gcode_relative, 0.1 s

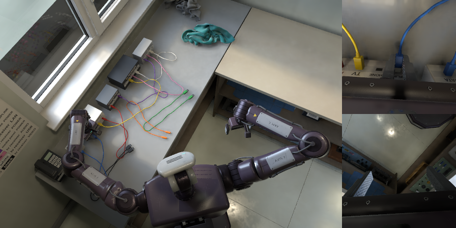R 329 -336 233, 0 0 -100, 0 100 0, 110. L 567 443 47, 1 1 -100, -74 67 0, 14. Base. Camera -135 5 1561, 43 -2 -90, -22 -97 -8

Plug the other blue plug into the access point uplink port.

T2 G91 G1 X1.6 Y1.8 Z-0.2 A0.2 B-0.2 C0.0 S0.0
